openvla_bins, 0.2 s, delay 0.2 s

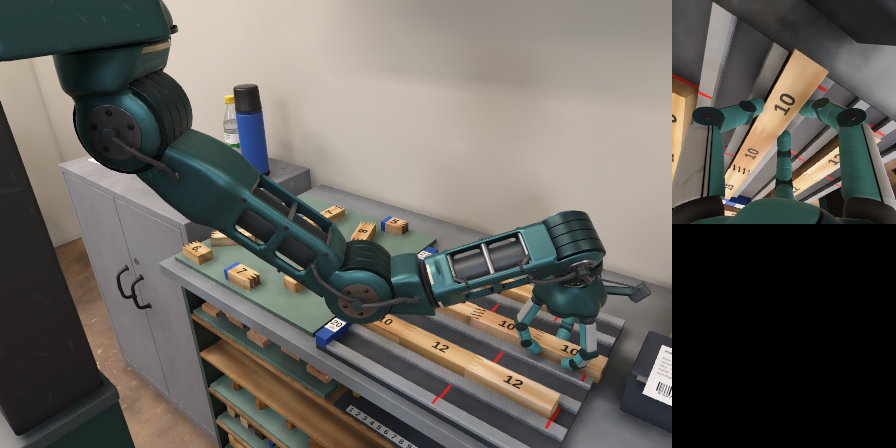R 341 193 763, 4 86 51, -66 41 -64, 43, tips 0 -34 153, 24 14 151, -24 14 151. Base. Camera 579, -5 -89 -46

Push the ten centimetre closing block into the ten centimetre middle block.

124 127 132 128 128 128 48 128 128 128 128 128 128 128 128 128 128 128 128
